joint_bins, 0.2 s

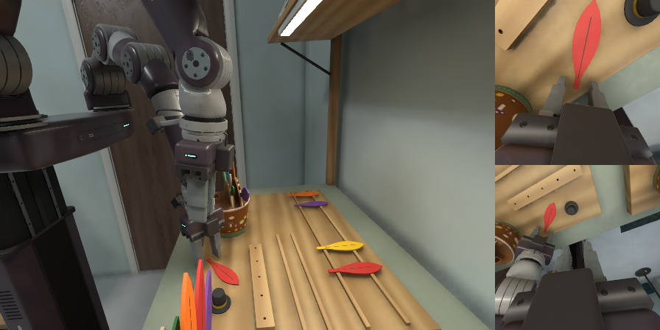R joints 12 29 30 95 0 35 0, 401 -262 230, -15 4 -99, -22 -98 0, 24. L joints -45 66 35 57 1 20 -6, 373 -122 28, 3 -3 -100, -76 -65 0, 40. Torso joints 886. Base. Camera 474 -621 413, 2 96 -30, 100 -5 -6

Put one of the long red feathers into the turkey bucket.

128 128 128 128 128 128 128 64 128 129 128 127 128 129 128 81 128 128 128 128
